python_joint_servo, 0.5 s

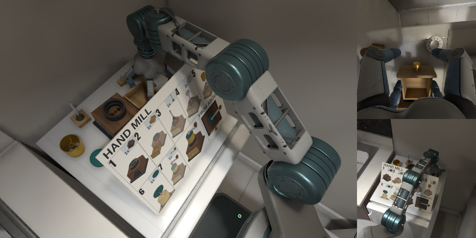R joints 48 -39 52 55 3 73 -141, 678 -207 59, 0 -1 -100, -64 77 -1, 110, tips 0 -62 157, 62 0 157, 0 67 157, -66 0 157. Torso joints 576. Base. Camera 335 161 696, 25 -42 -87, -82 -57 5
arm.servo_j([0.832, -0.680, 0.906, 0.965, 0.050, 1.270, -2.460])
arm.gripper.move(0.110)
arm.move_thumb(0.000, -0.062, 0.157)
arm.move_index(0.062, 0.000, 0.157)
arm.move_middle(0.000, 0.067, 0.157)
arm.move_ring(-0.066, 0.000, 0.157)
torso.move(0.576)
base.move(0.000, 0.000, 0.000)

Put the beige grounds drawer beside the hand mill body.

arm.servo_j([0.826, -0.682, 0.906, 0.973, 0.004, 1.265, -2.411])
arm.gripper.move(0.070)
arm.move_thumb(0.000, -0.068, 0.157)
arm.move_index(0.068, 0.000, 0.157)
arm.move_middle(0.000, 0.024, 0.150)
arm.move_ring(-0.023, 0.000, 0.150)
